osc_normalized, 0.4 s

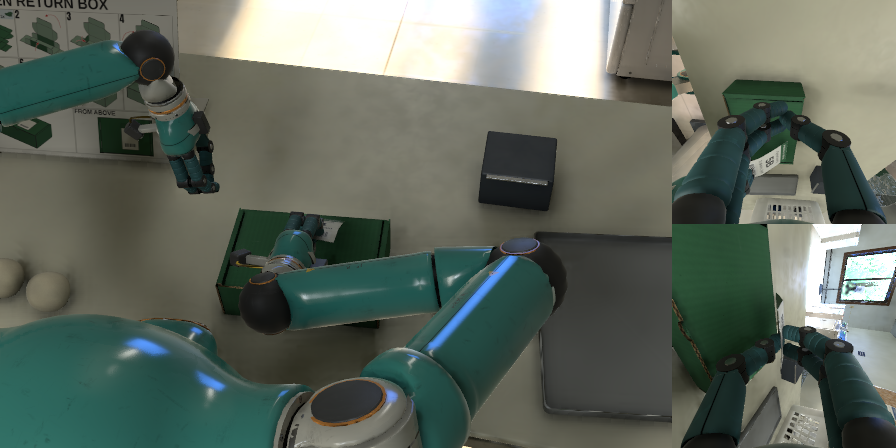R 486 -46 159, 88 7 -48, 47 5 88, 0, tips 0 -8 147, 12 5 145, -12 4 146. L 541 133 178, 1 -17 -98, 100 10 -1, 0, tips 0 4 144, 12 -4 146, -12 -4 146. Base. Camera -245 -333 1061, 63 21 -75, 25 -97 -6

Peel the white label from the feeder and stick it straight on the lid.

[-0.056, 0.095, -0.059, 0.000, -0.001, 0.006, 1.00, 0.000, -0.007, 0.000, 0.000, -0.007, -0.006, 0.000, -0.007, -0.007, 0.000, 0.000, 0.000, 0.000, 0.000, 0.000, 1.00, 0.000, 0.000, 0.000, 0.000, 0.000, 0.000, 0.000, 0.000, 0.000, 0.000, 0.000, 0.000]
